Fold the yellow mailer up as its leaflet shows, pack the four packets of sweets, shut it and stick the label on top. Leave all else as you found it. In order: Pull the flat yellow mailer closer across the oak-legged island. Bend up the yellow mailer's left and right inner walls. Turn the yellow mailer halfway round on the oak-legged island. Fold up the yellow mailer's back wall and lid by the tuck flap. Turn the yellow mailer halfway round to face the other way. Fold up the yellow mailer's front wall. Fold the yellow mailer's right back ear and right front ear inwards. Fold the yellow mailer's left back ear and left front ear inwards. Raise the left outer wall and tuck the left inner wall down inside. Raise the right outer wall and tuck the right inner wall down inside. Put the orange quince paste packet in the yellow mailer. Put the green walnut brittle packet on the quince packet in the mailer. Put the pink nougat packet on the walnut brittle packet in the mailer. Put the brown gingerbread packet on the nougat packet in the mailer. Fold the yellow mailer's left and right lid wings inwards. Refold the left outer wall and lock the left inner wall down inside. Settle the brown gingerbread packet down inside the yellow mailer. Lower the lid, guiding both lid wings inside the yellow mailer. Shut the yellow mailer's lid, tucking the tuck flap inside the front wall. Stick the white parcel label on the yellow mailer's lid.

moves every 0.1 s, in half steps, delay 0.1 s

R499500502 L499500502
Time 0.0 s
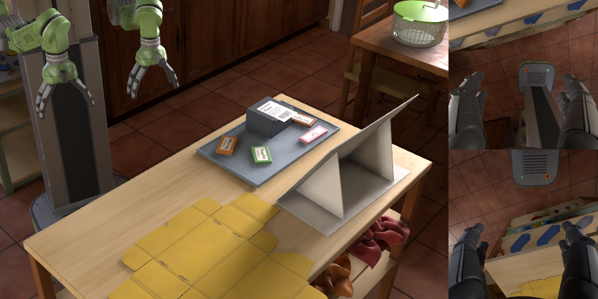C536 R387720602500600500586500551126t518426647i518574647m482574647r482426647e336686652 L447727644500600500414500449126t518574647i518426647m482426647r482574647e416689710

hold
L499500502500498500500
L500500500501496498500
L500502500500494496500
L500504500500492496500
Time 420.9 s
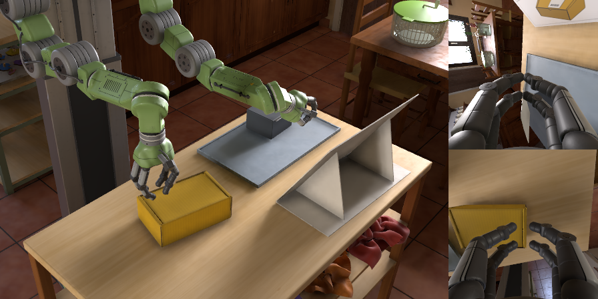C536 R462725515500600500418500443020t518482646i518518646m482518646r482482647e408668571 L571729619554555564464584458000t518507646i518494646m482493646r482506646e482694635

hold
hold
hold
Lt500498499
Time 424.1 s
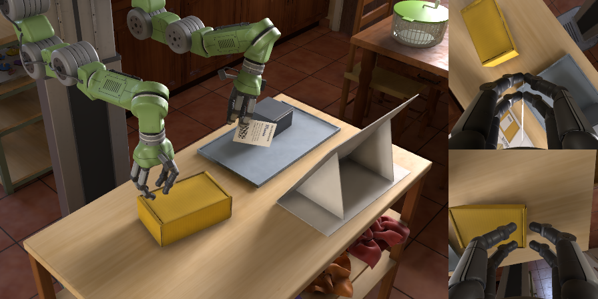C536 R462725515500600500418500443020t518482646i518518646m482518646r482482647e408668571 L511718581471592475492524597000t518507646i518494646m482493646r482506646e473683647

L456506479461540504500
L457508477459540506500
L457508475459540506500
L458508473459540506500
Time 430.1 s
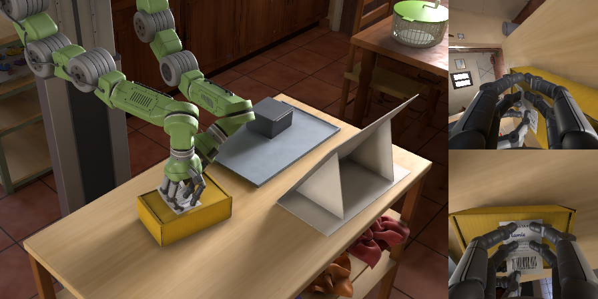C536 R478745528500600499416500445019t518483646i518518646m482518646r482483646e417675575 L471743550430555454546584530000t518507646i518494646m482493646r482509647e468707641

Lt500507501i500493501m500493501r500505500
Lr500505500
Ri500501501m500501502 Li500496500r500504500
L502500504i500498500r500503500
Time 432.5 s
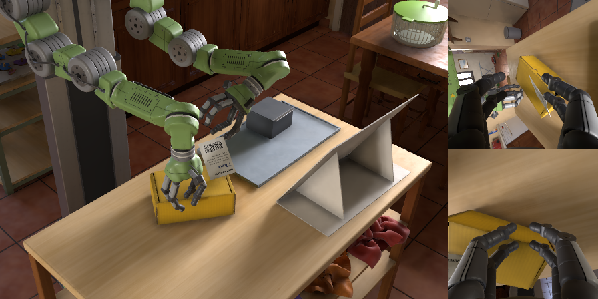C536 R479745528501600500416501445020t518482647i518518647m482518647r482484646e417675574 L496723582430555454546584530060t518538647i518462647m482462647r482544645e475695652

Rr500496503 Lr500495501
Rr500496503 Lr500496501
Rr500495503 L497500498r500497500
Lr500498500
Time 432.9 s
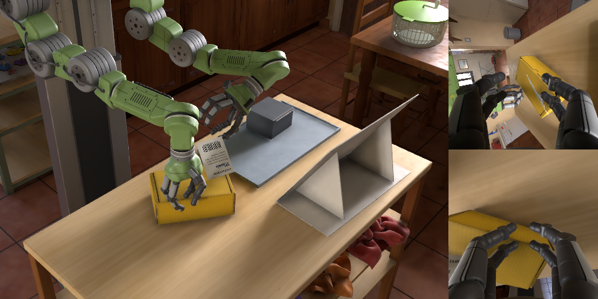C536 R479745528501600501416501445020t518482647i518518647m482518647r482483646e417675574 L496722582430555454546584530060t518538647i518462647m482462647r482539647e475695652

Lr500498500
hold
Rr500494504 Lr500499500
hold
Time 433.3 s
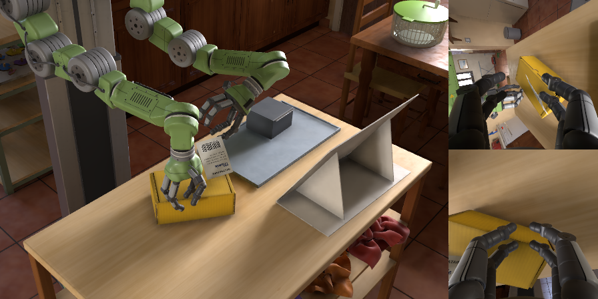C536 R479745528501600501416501445020t518482647i518518647m482518647r482483646e417675574 L495723582430555454546584530060t518538647i518462647m482462647r482537647e475695652

Lr500501500
R494512501t500497500i500503500m500503500r500490503
R494506501r500489503
R494502501r500488503
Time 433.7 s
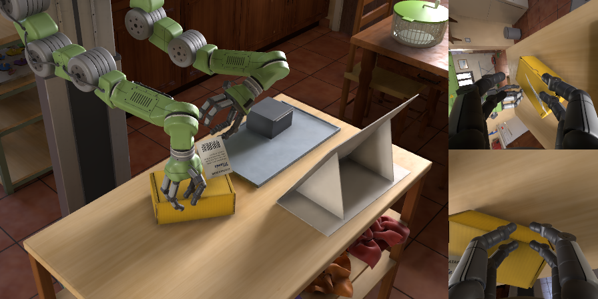C536 R479745528500600501416501445024t518480647i518520647m482520647r482482647e417674574 L495723582430555454546584530060t518538647i518462647m482462647r482537647e475695652

R496496502 L498498499r500501499
R494474501500496497500r500489502
R488438496500490493500
R478424489502478487500r500502498 Lr500501500
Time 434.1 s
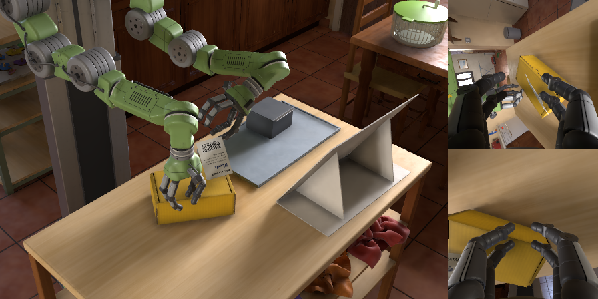C536 R478739527502600501418502442026t518479647i518521647m482521647r482471649e415673575 L496723582430555454546584530060t518538647i518462647m482462647r482538646e474695652

R465442488502464480500r500507498
R458464487504454473500r500507498
R456474486505450472500
R459476486507448473500
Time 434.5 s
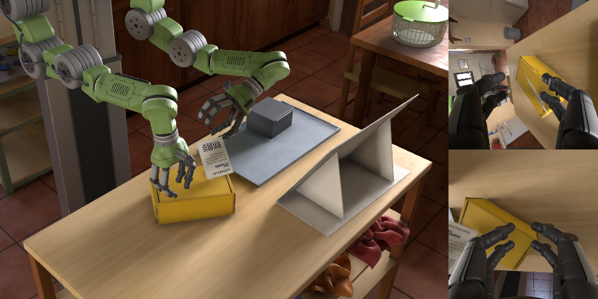C536 R472730525517598505437515423026t518479647i518521647m482521647r482477647e404675576 L495722582430555454546584530060t518538647i518462647m482462647r482538646e474695652

R459476486507448473500
R460476487505450472500
R462478491503452471500
R466478500500452468500
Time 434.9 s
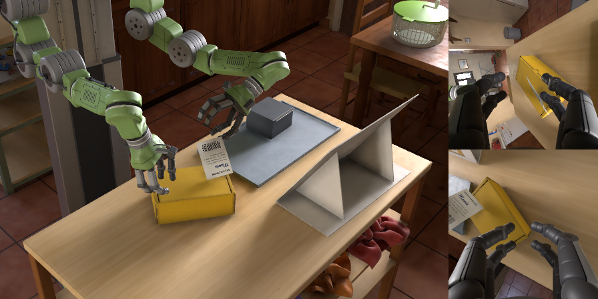C536 R464725523533593518475527407026t518479647i518521647m482521647r482478647e396676573 L496723582430555454546584530060t518538647i518462647m482462647r482538646e475695652

R471482514494456467500
R474486526491458464500 Lr500500501
R477486533488460462500
R480488535489460460500
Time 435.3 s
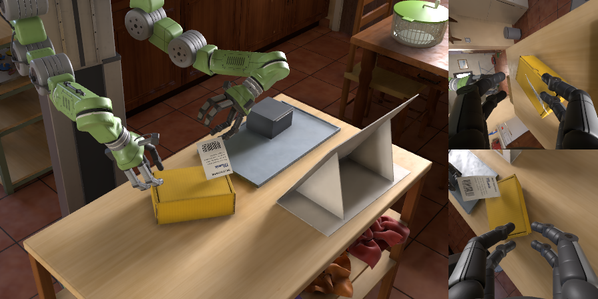C536 R459721526548584526513523403026t518479647i518521647m482521647r482478647e388681576 L495723582430555454546584530060t518538647i518462647m482462647r482539647e475695652

R481488533489460460500 Lr500499500
R483488532489460460500
R481490533487460459500
R485492536484462460500
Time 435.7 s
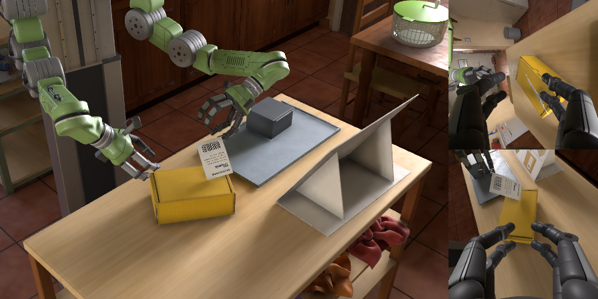C536 R455718533562570535545505411026t518479647i518521647m482521647r482478647e382685581 L495723582430555454546584530060t518538647i518462647m482462647r482538647e475695652

R490494539483466459500
R497496542479470456500
R503498544478476455500
R507500546476478454500
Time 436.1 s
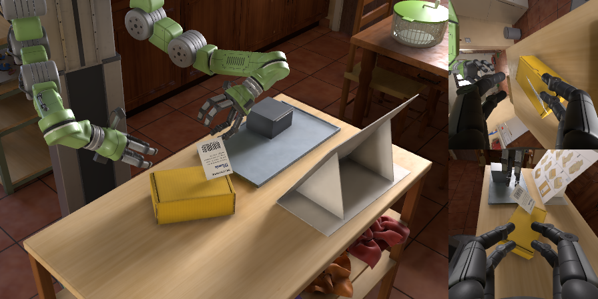C536 R454717542573554542561475425026t518479647i518521647m482521647r482478647e377692587 L495723582430555454546584530060t518538647i518462647m482462647r482538647e475695652

R507502546475480453500 Lr500499499
R508502545473480452500
R508502545475480453500
R513506548475480456500
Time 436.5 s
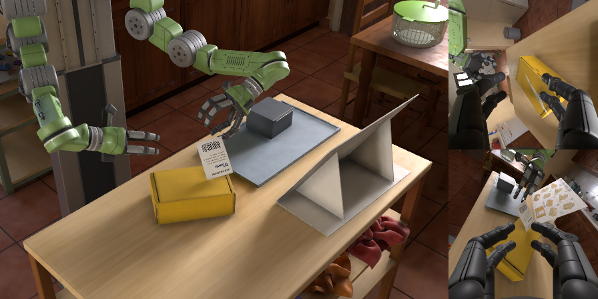C536 R457716553583533545555437445026t518479647i518521647m482521647r482478647e374699595 L495723582430555454546584530060t518538647i518462647m482462647r482537646e475695652

R526512553477482459500
R546524557483486469500 Lr500501500
R563538556492492484500
R559536544496498495500
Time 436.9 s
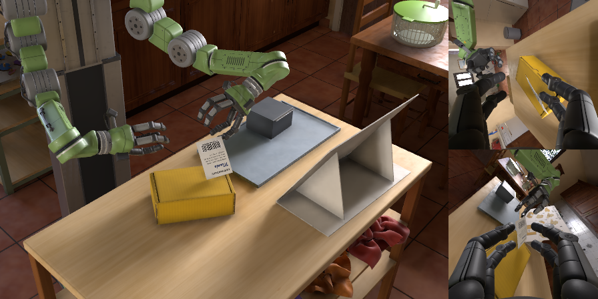C536 R466721564584520551544420459026t518479647i518521647m482521647r482478647e374704599 L495723582430555454546584530060t518538647i518462647m482462647r482537646e475695652

R533520523
Lr500501501
hold
hold
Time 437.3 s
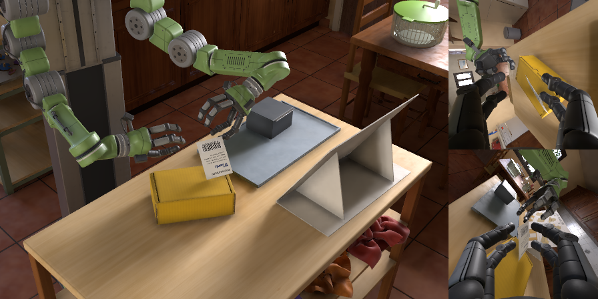C536 R471724567584520550544419460026t518479647i518521647m482521647r482478647e375705600 L496723582430555454546584530060t518538647i518462647m482462647r482538647e475695652

hold
hold
R510506510
R522512518500498503500 Lr500499500
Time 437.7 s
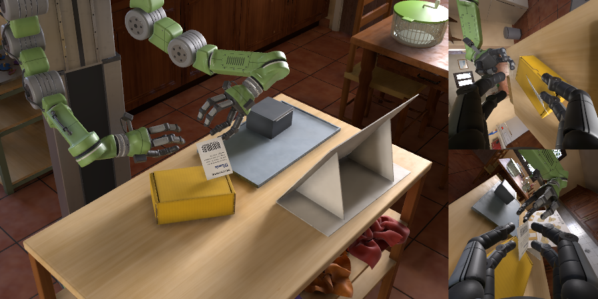C536 R472724568584520550544420460026t518479647i518521647m482521647r482478647e375705600 L495723582430555454546584530060t518538647i518462647m482462647r482539647e475695652

R525514520499496504500
R525514517
R526514518500498503500
R525514520499498504500
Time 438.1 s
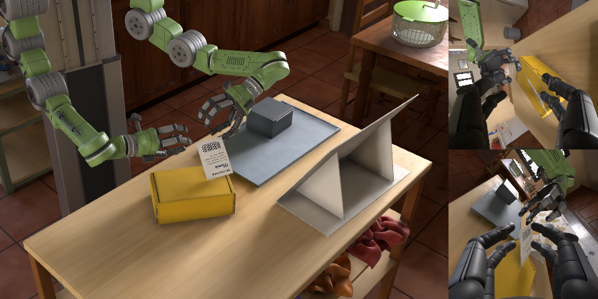C536 R477727571583522552546421461026t518479647i518521647m482521647r482478647e378706599 L496723582430555454546584530060t518538647i518462647m482462647r482538647e475695652

R526510518 Lr500499499
R526508518
R528506520
R527504517
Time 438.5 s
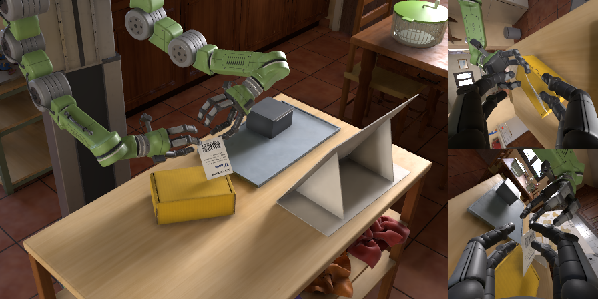C536 R484730576582524553548421461026t518479647i518521647m482521647r482478647e380706598 L495723582430555454546584530060t518538647i518462647m482462647r482537646e475695652

R518502510 Lr500501500
hold
hold
hold
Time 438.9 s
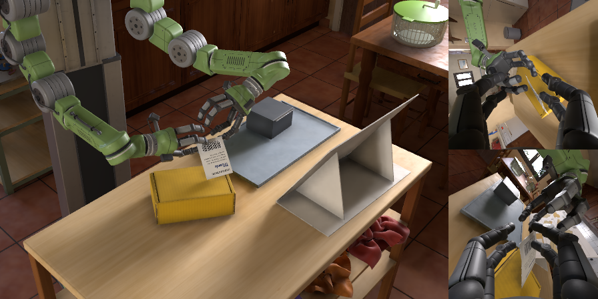C536 R487730577582524552548421461026t518479647i518521647m482521647r482478647e381707598 L496723582430555454546584530060t518538647i518462647m482462647r482538646e475695652

hold
Lr500501501
R496500499
hold
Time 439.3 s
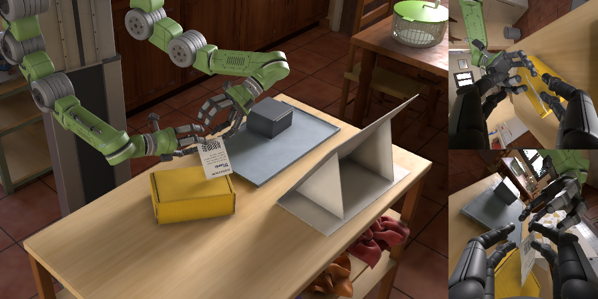C536 R486730576582524552548421461026t518479647i518521647m482521647r482478647e381707598 L495723582430555454546584530060t518538647i518462647m482462647r482539647e475695652

hold
hold
Rt500505500i500495500m500494500r500506500
Lr500499500
R499498502t500505500i500495500m500494500
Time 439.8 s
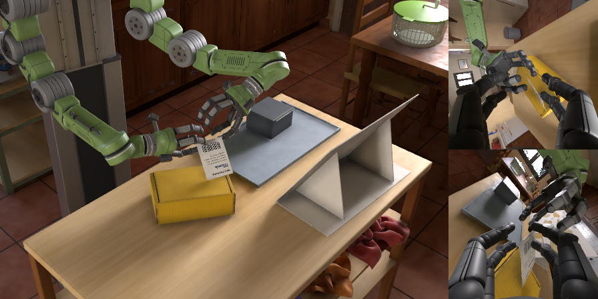C536 R486730576582524552548421461019t518483647i518518647m482518647r482482647e381707598 L495723582430555454546584530060t518538647i518462647m482462647r482539647e475695652

Rt500505500i500495500m500494500r500506500
Rt500505500i500495500m500494500r500506500 Lr500499499
Rt500505500i500495500m500494500r500506500
Rt500505500i500495500m500493500r500506500
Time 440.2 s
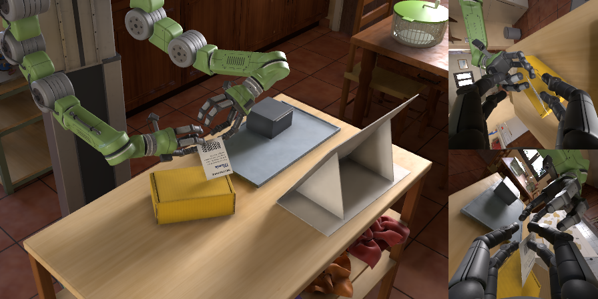C536 R486730576582524552548421461008t518489647i518513647m482511647r482488647e381707598 L496723582430555454546584530060t518538647i518462647m482462647r482537646e475695652

Rt500505500i500495500m500494500r500506500
Rt500505500i500495500m500495499r500506500
Rt500504500i500495500m500496499 Lr500501500
Rt500502499i500497499m500494498r500505498
